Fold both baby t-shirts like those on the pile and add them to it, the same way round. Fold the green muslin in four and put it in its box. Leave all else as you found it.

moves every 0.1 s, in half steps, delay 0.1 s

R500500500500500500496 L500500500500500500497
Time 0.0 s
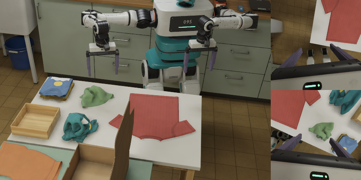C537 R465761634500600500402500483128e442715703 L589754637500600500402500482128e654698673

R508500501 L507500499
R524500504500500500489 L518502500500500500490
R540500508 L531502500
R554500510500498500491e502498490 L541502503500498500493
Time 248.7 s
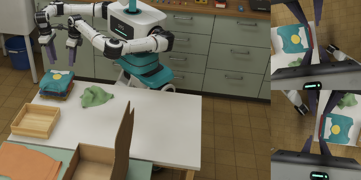C537 R393769677513599497483499401031e389722751 L419769672486599502516501599031e479712617

R500492500
hold
hold
R508496491 L514498491e511492485
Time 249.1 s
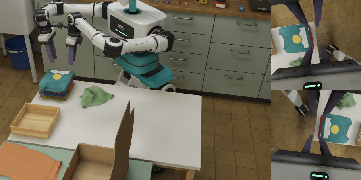C537 R393767677513599497483500401031e389721750 L419767672486599502516501599031e479711617

R518494480 L528494480502500499500
R526492468500498503500 L544492469500500497500
R532492461 L555492463
R538494455501500502500 L562492459500500497500
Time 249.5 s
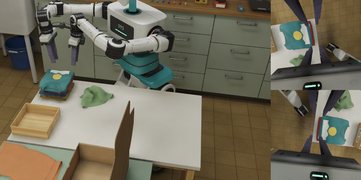C537 R396766673513599497483499401031e389721746 L424766668487599502516500599031e483710612

R542494453501500502497e506484451 L567494455501500494497
R542496453e509486451 L570498456
R540498454500500503500 L569498459499500496500e553504454
R541500456 L568500460501500494500e554500458
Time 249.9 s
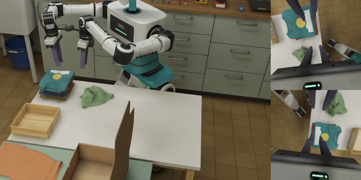C537 R405765662511599498484500401031e390718736 L438765659488599502516500599031e493711600

R543498454 L568498460501500494500
R541504456500500503500 L569506461
R540506454 L565508462
R541512456 L567516465
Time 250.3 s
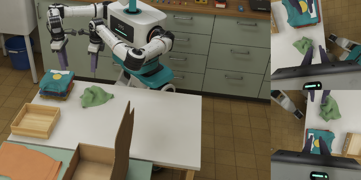C537 R414765652510600498484500401028e393717725 L453765650491600502517499599028e506712591

R541520459501500502500 L566524467499500496500
R540528457500500503500 L566530467
R540532457 L566536467
R538532461 L561540470
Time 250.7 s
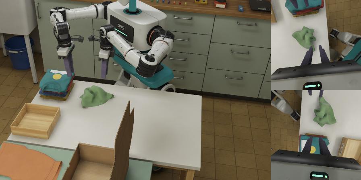C537 R422769643508600499484500401028e398718714 L468770642492600502516499599028e520716584

R533532465500500503500 L555538476
R527528473 L543532480
R519520482 L531524485
R510510490 L518514493
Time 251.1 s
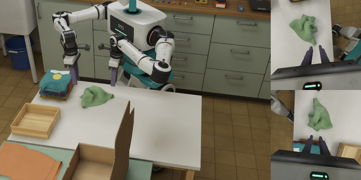C537 R430776635506600499484500401028e402721706 L480778636492600502516499599028e535721580

L506504498499500498500
R500500500
hold
hold
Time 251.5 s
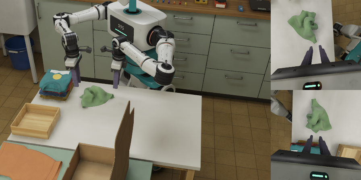C537 R431777634507600499484500401028e403722705 L482780635493600502517500599028e538722580

R500500500500506500500 L500500497500494500500
R499500498500512500500 L500502497500488500500
R499502498502518499500 L502502496503482500500
R499504498503524500500 L503504495503478500500
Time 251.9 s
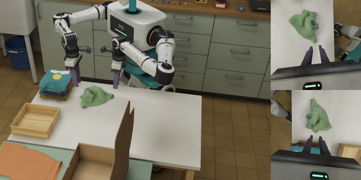C537 R431777634507600498479500402028e403722705 L482780635493600501512500599028e538722580

R500504497503528500500 L505506493503474500500
R499504498502530499500 L505506493503472500500
R499506498502530499500 L505506493503470500500e514496499
R499508498503530500500e500496500 L505508493503470500500
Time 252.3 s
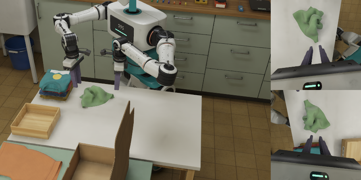C537 R431778633507600499460502408028e403723705 L483781634492600502493497600028e541723580

R499510498503530500500 L503508495501472502500
R497510497503530500500 L503510495501472502500
R499510498502532499500 L503510495503470500500
R499510498500530500500 L503510495503470500500
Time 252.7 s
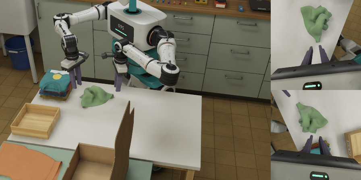C537 R430780633507600499440503420028e404723704 L484783632491600502471496596028e544723580

R499510498500530500500 L502508496503472500500
R500512500503530500500 L502510499503472500500
R500512500504530499500 L502512499503470500500
R500512500502530499500 L502512499503470500500
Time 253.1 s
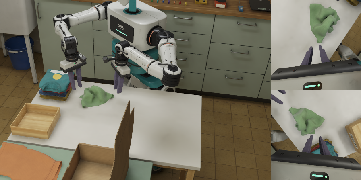C537 R430783632507600498423504436028e403724705 L484785631491600502451494587028e546724580

R500512500502530499500 L502510499503472500500
R500514500503530500500 L502510499503472500500
R500516500501530502500 L502512499503470500500
R500518500501530502500 L502514499503470500500
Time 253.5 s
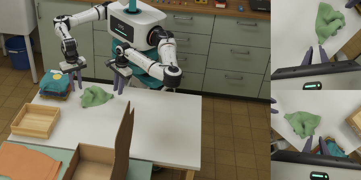C537 R430785632507600499410506456028e404726705 L485788631490599502433492573028e547726580

R500520500503530500500e502504499 L500516500503470500500
R500520500503530500500e500500500 L500516500503470500500
R500520500501532502500 L500516500504470499500
R500520500501530502500 L500516500504470499500e503502500
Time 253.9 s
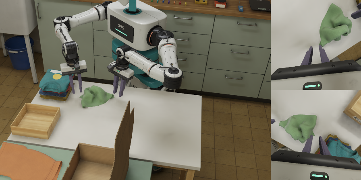C537 R430790632506600499403505478028e404727705 L485791631490599502417490556028e548728580

R500522500503530500500 L500516500503470500500
R500522500503528500500 L500518500502472499500
R506520501500516500500 L493516504500484497500
R513518500 L484514506499496496500
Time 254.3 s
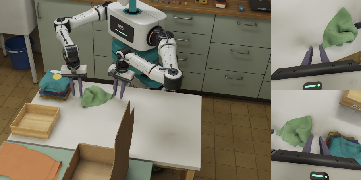C537 R430794632505600499400505501028e404729704 L485795631490599502407490535028e548729580

R513512500500500503500 L479508507499500493500
R513504500 L481504505499500493500
R512500498500500503500 L484500506499500496500
R510500500 L488500505499500496500
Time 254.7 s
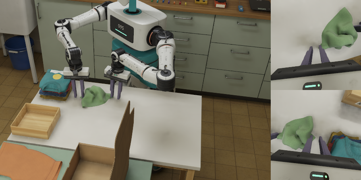C537 R433797632504600499400504503028e405731704 L481797632495600501406495533028e540730580

R506500501501500502500 L494500502
hold
hold
hold
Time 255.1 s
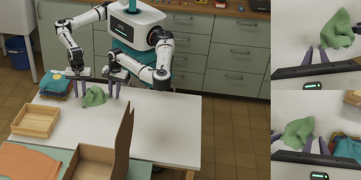C537 R434797632502600500400502503028e405730703 L480797633497600500406497533028e536730581

L500496500
R502500499500498500500 L500492500
R504500499 L500488500
R506500501 L500484500
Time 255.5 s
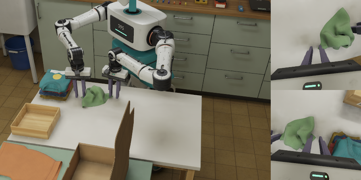C537 R434797632502600500400502503028e405730703 L480796633497600500406497533028e536730581

R506500501 L498480501
R506500501 L498480501
R506500501 L494486502500500497500
R504500499 L490492503
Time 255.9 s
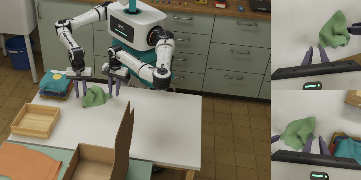C537 R435797632502600500400502502028e406730702 L479792633496600500406496533028e536728580

R504500499 L488498502
L490500503
hold
hold
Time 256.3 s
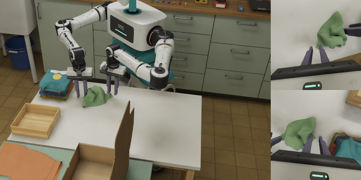C537 R436797632502600500400502502028e406731702 L477791634498600501406498533028e532728581

hold
R500494500 L498500501500498500500
R500488500 L497500503500494500500
R500482500 L498502504500488500500
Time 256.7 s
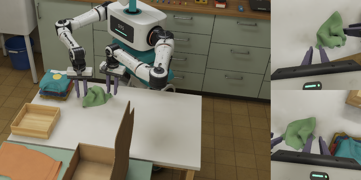C537 R436796632502600500400502502028e406730702 L477791634498600501405498532028e532728581

R500482500 L498504504501484502500
R506486501 L498508504501484502500
R511492501499500498500 L498512504500484500500
R511500501 L500516503500488500500
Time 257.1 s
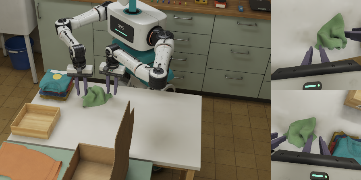C537 R437793632502600499400502502028e406729702 L476792635497600501402497521028e531729581

R506512501 L500516500500494500500
R503518500 L502516499
R500520500 L500514500
R500516500 L500510500
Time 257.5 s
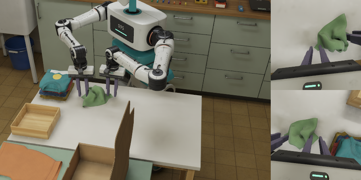C537 R438795632503600499400503502028e406730702 L476796635497600501401497517028e531731581

R500512500 L500506500
L500504500
R500504500
hold
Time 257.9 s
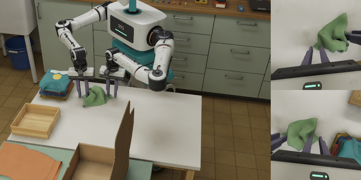C537 R438797632503600499400503502028e406731702 L476797635497600501402497517028e531732581

hold
R500500500
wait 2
L502498499
R496498501503500500500 L503496497
L505496496500498500500
R496500501 L506498498
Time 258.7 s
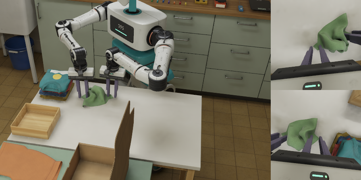C537 R438797632503600500400503502028e406731702 L477797635497600501402497517028e532731581

R496500501500502500500 L506502498
R496500501 L506504498
L504504499
hold
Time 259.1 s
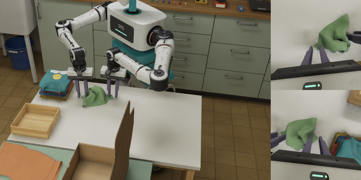C537 R437797633503600500400503503028e406731702 L478797634497600500401497516028e533731581

hold
hold
R500504500 L500502500
R500508500 L500506500
R500512500 L500510500
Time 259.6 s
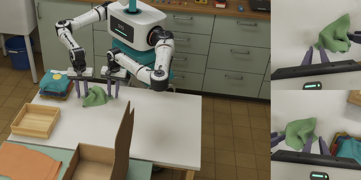C537 R437798633503600500400503503028e406731702 L478797634497600500401497516028e533732581

R500512500 L500508500
hold
hold
R500508500
R500506500501500502495 L499504498500500500495
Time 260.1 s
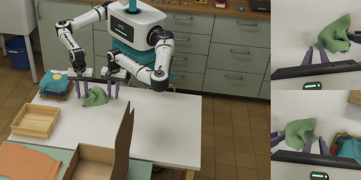C537 R437798633504600500400504503028e406732702 L478798634497600500401497516028e533732581

hold
L500502500
hold
hold
L500504500
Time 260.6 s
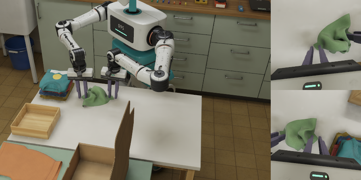C537 R437798633504600500400504503023e406732702 L478798634497600500401497516023e533732581

R497506500500500503494 L500504500500500497496
R498506501 L500504500
R500508500501500502495 L497504500500500500492
R503508500 L497504500500500500500
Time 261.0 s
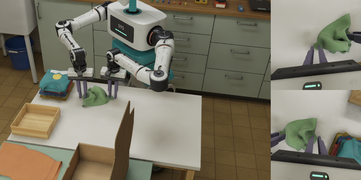C537 R437798633503600500400503503012e406732702 L478798634497600500401497516012e533732581

R503508500500500500497 L497504500502500499497
R506506501 L494504499
R504508502501500502497 L494504499500500500497
R506508501 L493504501
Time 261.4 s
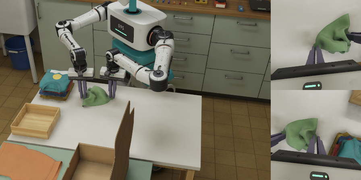C537 R438798633503600500400503503002e406732702 L477798635497600501401497516000e532732581

R504508499501500502495
R506506501 L494504499
R506506501 L493504501
R506506501 L493504501
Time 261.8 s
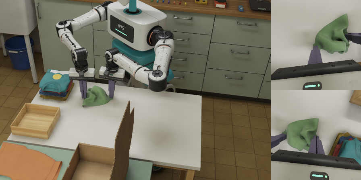C537 R439798633503600500400503503002e407732701 L476798635497600500401497516000e531732582

R506506501 L494504499
hold
R503508500 L497504500
hold
R501506502
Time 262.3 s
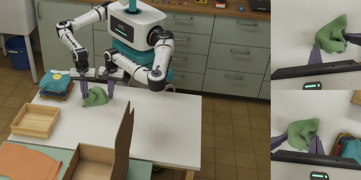C537 R440798632502600500400502503002e407732701 L475798635497600500401497516000e530732582

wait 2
L500498500
L500494500
L500486500
L500480500500500497514
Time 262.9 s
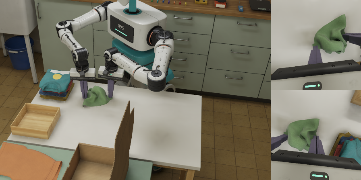C537 R440798632503600500400503503002e407732701 L475797635497600500401497516000e530732582

L502478499
L504478499500500500525
L507478499
L509480498500500500513
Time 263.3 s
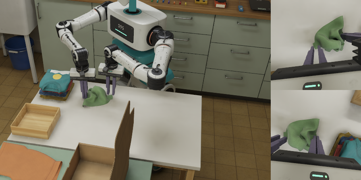C537 R440798632503600500400503503002e407732701 L476792635498600500401498516025e530730582

L507484496
L506490498
L504494499
hold
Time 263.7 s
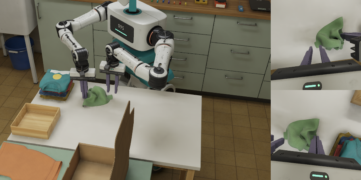C537 R440798632503600500400503503002e407732701 L477789635498600500401498516030e531728581

hold
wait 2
R500490500499500498500 L506492498501504502500
R500470500497502497500 L513482494500510503503
R499446498496502498500 L518474490499516506500
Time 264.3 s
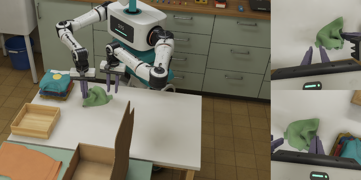C537 R440797632503600500400503503002e407732701 L478788634497600501402497517030e532728581

R499430496495502497500 L519468485499520508505
R499420496495504497500 L520464481499522508500
R500416497495504497500 L518462478501524507500
R500414497493506498500 L511466473501524507500
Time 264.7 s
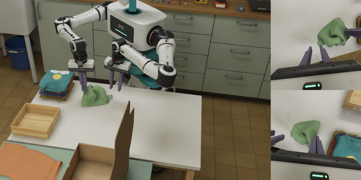C537 R440783632505600496400505505002e405726702 L482782631492600501405492531035e542724580

R500414497492508496500e495454507 L506468469502526506500
R503414497492510496500 L503470466503526503500
R504414499493510498500 L501472463501526504504
R504416499493510498500 L500474459501528504500
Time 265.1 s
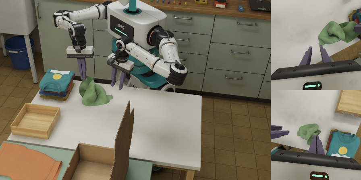C537 R440764631507599489401508510002e404717704 L483774625488599505414487549035e553722580

R506414498493508498500 L499474457501528504505
R506414498493508498500 L497478458500526503500
R504414499493510498500e509440511 L495482460500526503500
R504414499492512499500e511428517 L491486461500524503500
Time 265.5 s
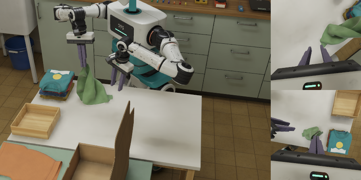C537 R441745631507598483402510517002e405708704 L483769616486599509426484565040e559721581

R503412500491512502500e514436514 L489486465501522504500
R503414500493512504500e519444508 L485488466500520503500
R503416500494512502500e523436515 L482490466500520503500
R504420502493512501500e524438517 L479492468500520503500
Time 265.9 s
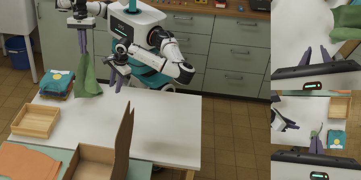C537 R442726631504597477404510525002e409693707 L481765608485598512439482577040e560722581

R503426503491510502500 L480494472500516503500
R501442502494508502500 L482496478501512502500
R501458502497506503500 L487498485500510500500
R501478502 L494500492498506501500
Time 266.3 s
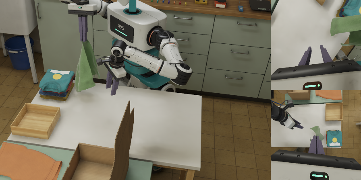C537 R443710631501596472406510531002e414683709 L476764602485598515449480584040e556722581

R500492500 L497500497
hold
hold
hold
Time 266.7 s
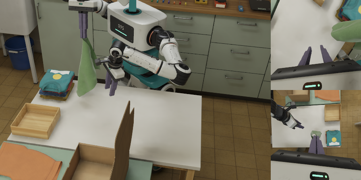C537 R443707632500596471406510532002e415681709 L475764600485598515452480585040e556722581

hold
B500500502
B500500510
B500500523
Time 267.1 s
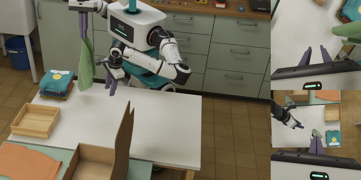C537 R443707631500596471406510532002e415681709 L476764600485598515452480585040e556722581

R502500499 B500500536
R503500497 L503500500 B500500548
L503500500 B500500557
B500500565
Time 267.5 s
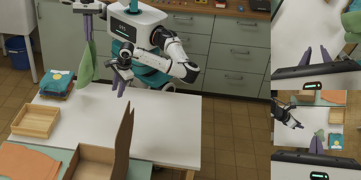C537 R452707624503596471403510523002e416681699 L487764597484598513443480580040e569722585

B500500571
B500500574
R503500500 L502500499 B500500574
R501500502499500498500 B500500572
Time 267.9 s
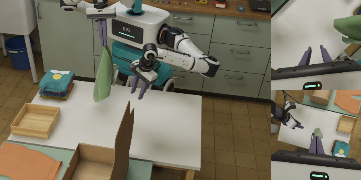C537 R471707613509596473400510502002e421681678 L512764594481598509428480566040e595722600

R500500500 B500500568
B500500561
L498500501 B500500551
B500500540
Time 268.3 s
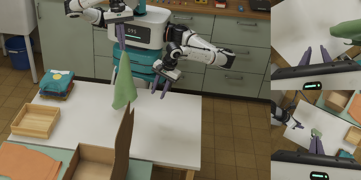C537 R493707606515596475402510481002e430681659 L537764596480598505416480550040e616722619

B500500528
R497500500 L497500500 B500500515
R496500501
hold
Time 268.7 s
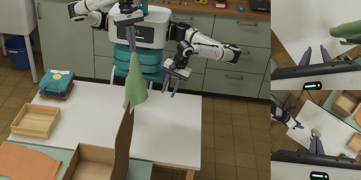C537 R503707604517596476404510472002e435681651 L547764598479598503411480542040e624722628

hold
hold
hold
hold
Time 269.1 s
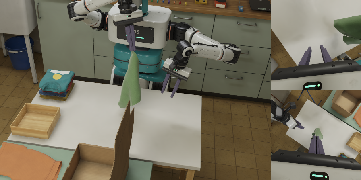C537 R502707605517596476404510472002e434681652 L547764598480598503411480542040e624722628

hold
hold
hold
hold
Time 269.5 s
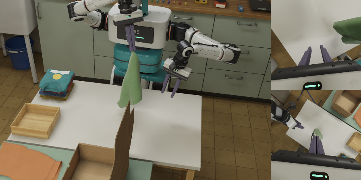C537 R502707605517596476404510472002e434681652 L547764598480598503411480542040e624722628

hold
hold
hold
hold
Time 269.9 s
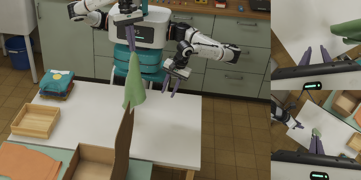C537 R502707605517596476404510472002e434681652 L547764598480598503411480542040e624722628

hold
hold
hold
hold
